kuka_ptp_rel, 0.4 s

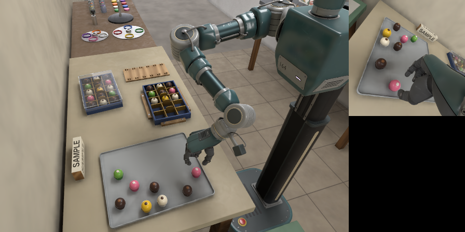R joints 82 6 -107 108 -136 96 -57, 445 105 922, 2 -1 -100, 96 -26 2, 21, tips 15 21 125, 15 72 125, 7 44 74, -10 40 66, -21 39 59. Torso joints 754. Base. Camera 653 523 1559, -22 -70 -68, -96 29 0

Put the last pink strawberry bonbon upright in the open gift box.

PTP_REL {A1 -1.09, A2 -0.88, A3 -1.01, A4 -1.73, A5 -1.03, A6 -0.97, A7 0.23}
GRIP(21.7)
